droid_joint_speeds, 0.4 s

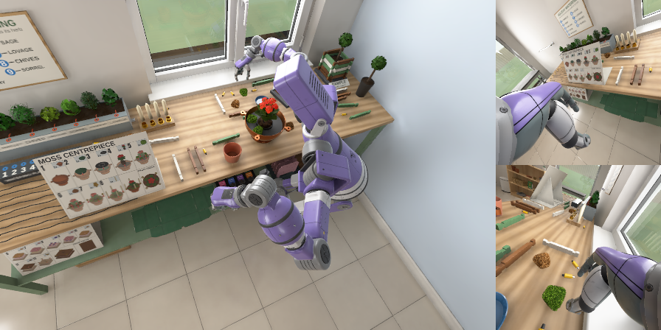R joints 114 83 -88 49 132 -76 -59, 445 -583 893, -9 22 -97, 92 39 0, 33, tips 15 13 125, 15 80 125, 6 43 74, -10 40 66. L joints 132 85 -56 112 95 -95 20, 422 370 1134, 0 0 -100, -99 15 0, 33, tips 15 -14 124, 15 -80 125, 7 -44 74, -10 -40 66. Torso joints 351. Base. Camera 384 717 1947, -3 -54 -84, -99 -9 9

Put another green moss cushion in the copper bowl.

[-0.04, -0.11, 0.00, -0.24, 0.06, -0.09, -0.12, 0.65, 0.000, 0.000, 0.000, 0.000, 0.000, 0.000, 0.000, 0.000, 0.000, 0.000, 0.000, 0.000, 0.00, 0.00, 0.00, 0.00, 0.00, 0.00, 0.00, 0.66, 0.000, 0.000, 0.000, 0.000, 0.000, 0.000, 0.000, 0.000, 0.000, 0.000, 0.000, 0.000, 0.000, 0.000, 0.000, 0.000]
